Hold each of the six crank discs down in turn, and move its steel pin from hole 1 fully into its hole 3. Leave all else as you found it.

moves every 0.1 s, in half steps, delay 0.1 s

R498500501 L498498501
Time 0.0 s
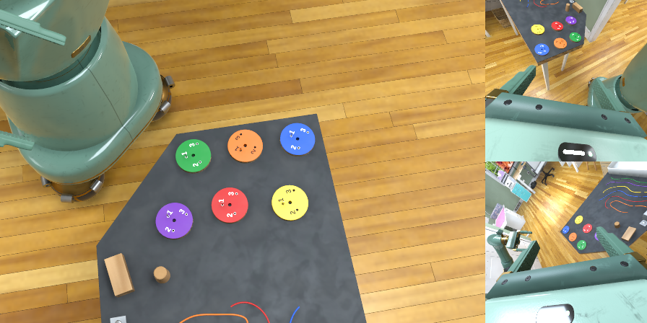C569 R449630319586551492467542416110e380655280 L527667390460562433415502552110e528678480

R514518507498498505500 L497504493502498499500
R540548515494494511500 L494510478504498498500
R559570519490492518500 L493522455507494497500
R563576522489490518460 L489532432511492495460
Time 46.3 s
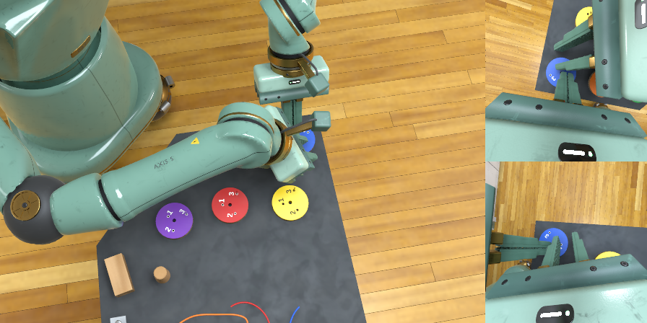C569 R530708332550584523542500409023e435670298 L524704340508587452401499483001e531673437

L504488500
R500522500 L507494501
R500518500 L517496503
R500514500 L527500505
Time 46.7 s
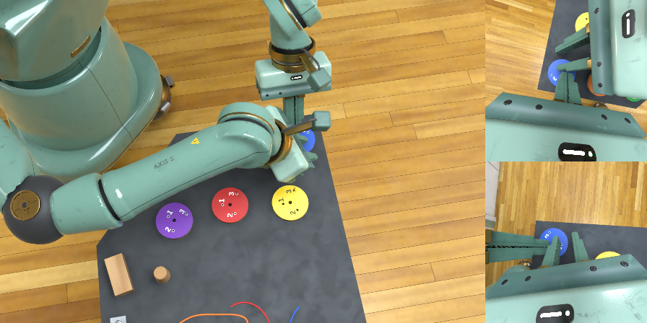C569 R530708332549584523542500409023e435670298 L525701341508587451401500483001e531672437

R498510501 L529502506
R498506501 L527504505
R498504501 L517504503
L508504503
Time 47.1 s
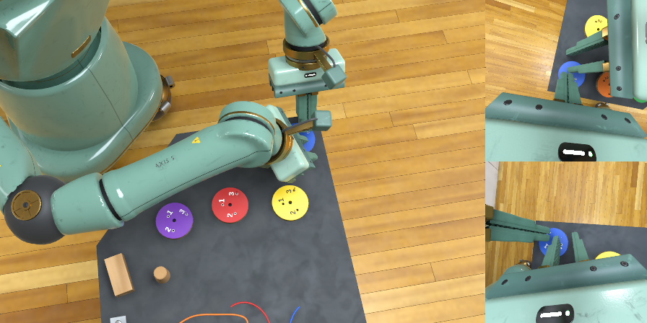C569 R530708332549584523542500409023e435670298 L531701342508587451401500483001e532672439

L503504501
hold
hold
L498500501
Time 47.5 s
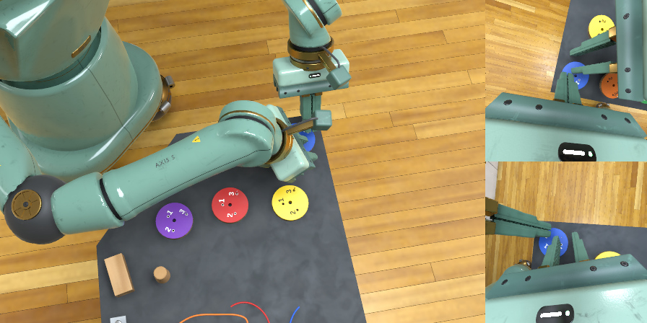C569 R530708332549584523542500409023e435669298 L531702342508587451401500483001e532673439

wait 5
L498500501
hold
hold
hold
L499500503
L497502503
L499504503
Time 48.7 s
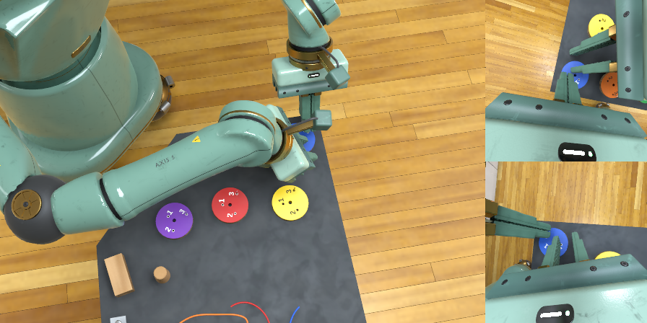C569 R530708332549584523542500409023e435669298 L531702342508587451402500483001e532673440

L499506503
L499510503
L498512501500500500500
hold
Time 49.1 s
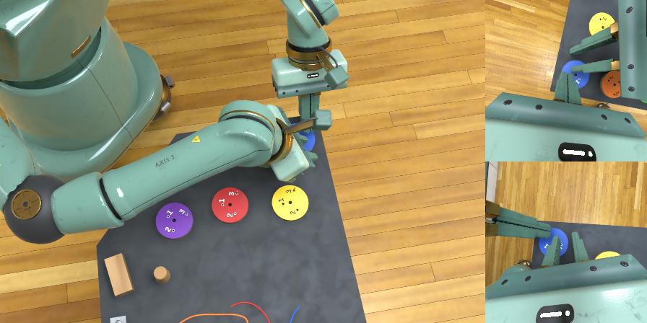C569 R530708332549584523542500409023e435669298 L531703342509586450402500483001e532674440

hold
hold
L498510501
L498514501
L498516501
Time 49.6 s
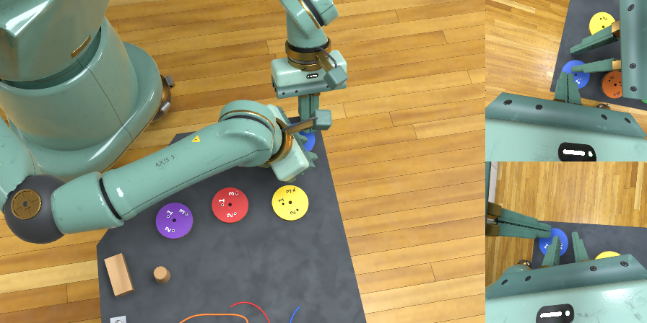C569 R530708332549584522542500409023e435670298 L531704342509586450402500483001e532674440

L498516501
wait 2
L500506500
L500502500503500501510
L498500501503500501508
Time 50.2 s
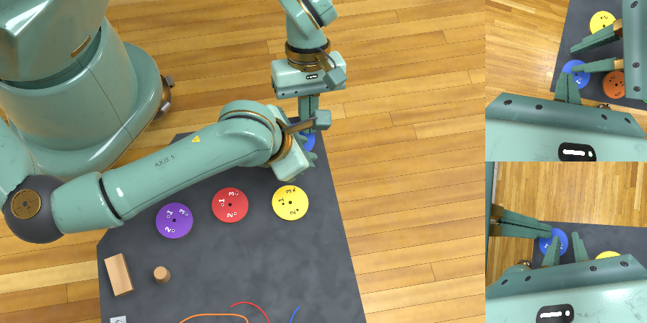C569 R530708332549584523542500409023e435670298 L531704342509586450401500483001e532674440

hold
hold
hold
hold
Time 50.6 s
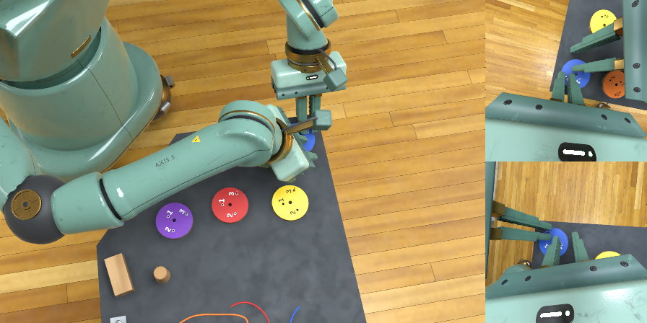C569 R530708332549584523542500409023e435669298 L531704342509587451401500483008e532674440

R498488501 L500486500
R496470500 L501474502
R489458496 L499466512
R478458490500500500540 L495462522497500499540
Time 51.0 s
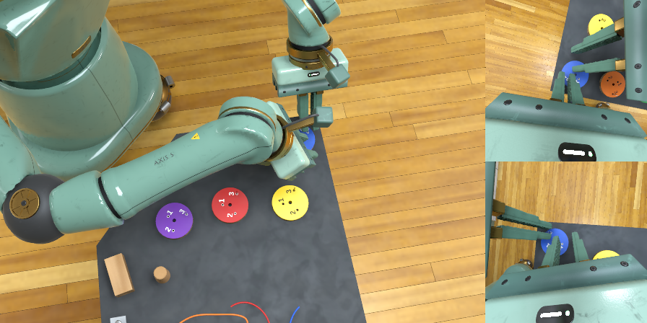C569 R529703332549584522542500409024e435667298 L531700343509587451401500483008e532672440

R467456485500500500540 L492454535497500499540
R459450482500498500540 L490450544497500499540
R453452480500498500513 L489450549498500501522
R456458481 L493458547498500501500
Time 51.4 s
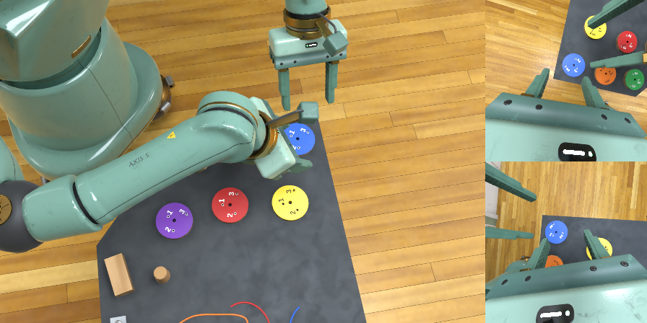C569 R521693328549584523543500410070e428662293 L529690352509585449402500483070e533667448

R464468484499500503500 L494468540
R470476487 L493476534
R479486492 L493486523500500500500
R486492493 L496494515
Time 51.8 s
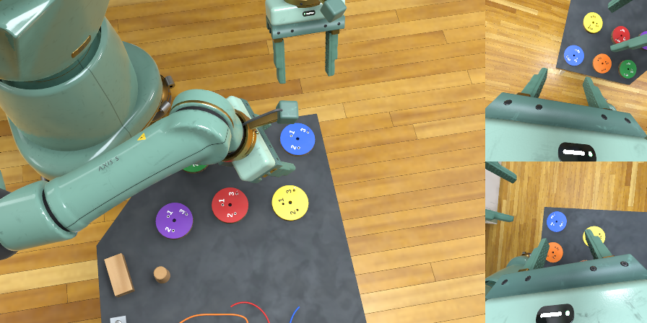C569 R515688325548585523543500410070e423659290 L528685359509585448402500483070e534665454

R492498497 L499498507
L500498504
R498498501
hold
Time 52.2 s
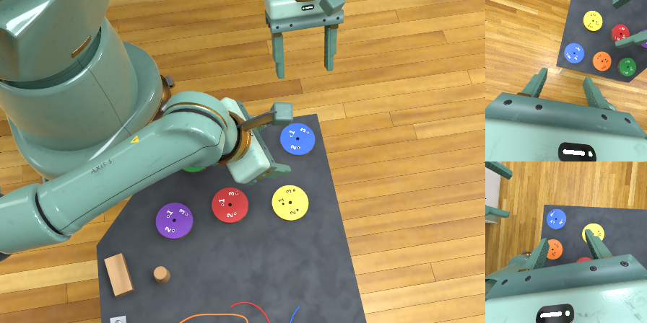C569 R514688324548585523543500410070e422659289 L528685360509585448402500483070e534665455

hold
hold
hold
hold
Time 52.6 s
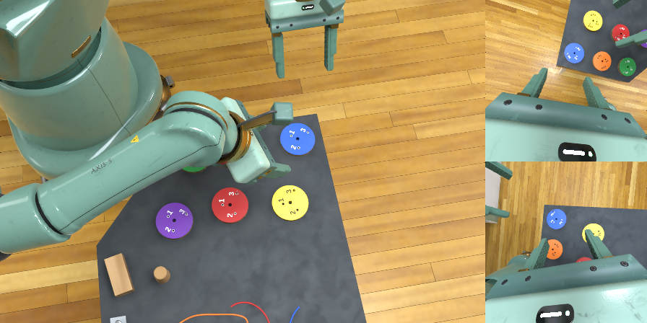C569 R514688324548585523543500410070e422659289 L528685360509585448402500483070e534665455

hold
hold
hold
hold
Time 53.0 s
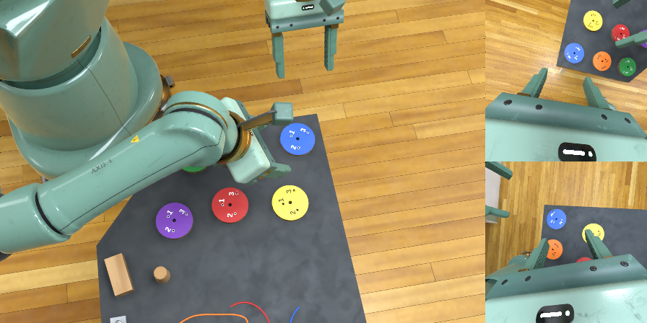C569 R514688324548585523543500410070e422659289 L528685360509585448402500483070e534665455

done
